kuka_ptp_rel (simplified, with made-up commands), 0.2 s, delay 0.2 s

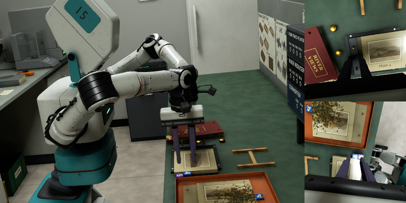R joints 137 42 -125 109 -59 80 143, 414 -208 70, 0 0 -100, -100 -1 0, 34. L joints 121 7 -113 87 -57 75 70, 439 -7 32, 0 0 -100, 1 -100 0, 23. Torso joints 240. Camera 443 -1336 608, -10 95 -29, 99 7 -11

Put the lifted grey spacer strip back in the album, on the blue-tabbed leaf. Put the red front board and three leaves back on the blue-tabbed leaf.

L: GRIP(37.9)
